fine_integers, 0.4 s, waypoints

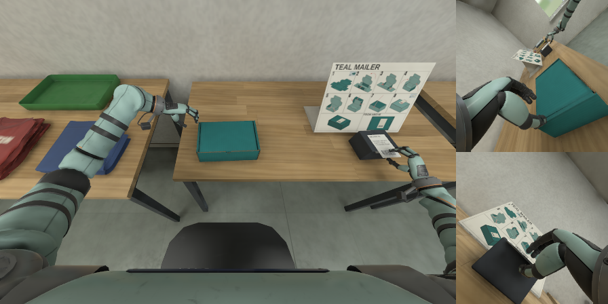R 432 -653 77, 82 5 -57, 57 3 82, 25, tips 13 20 105, 18 58 106, 3 58 105. L 536 147 152, 9 -29 -95, -27 91 -30, 35, tips 13 -15 104, 17 -63 106, 4 -63 105. Base. Head 0 52. Camera 121 -2 596, 53 0 -85, 0 -100 0
43163,-65278,7720,16041,17005,8872,2528,1293,1993,10484,1783,5766,10570,330,5797,10529,53639,14718,15247,-4328,30266,-4698,3512,1252,-1538,10444,1727,-6341,10586,363,-6280,10489,0,0,0,-8,9018

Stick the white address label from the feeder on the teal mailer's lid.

43458,-65280,7702,16059,17000,8842,2533,1281,2023,10481,1786,5757,10572,327,5848,10594,53620,14727,15251,-4327,30267,-4709,3495,1236,-1548,10471,1723,-6362,10588,365,-6288,10485,0,-1,1,-12,9015
